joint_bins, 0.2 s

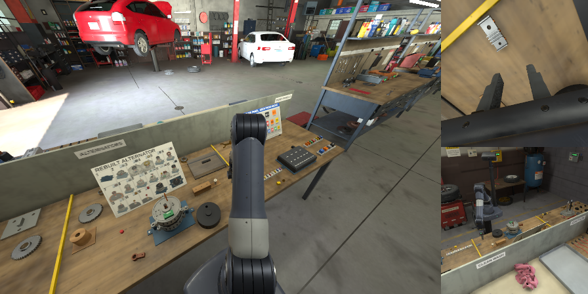R joints 31 51 89 0 40 -104, 448 -235 88, -1 1 -100, -95 30 1, 39. Torso joints 584. Base. Camera 16 110 821, 67 -39 -63, -50 -87 0

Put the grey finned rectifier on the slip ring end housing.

141 143 111 129 130 95 90 128 128 128 128
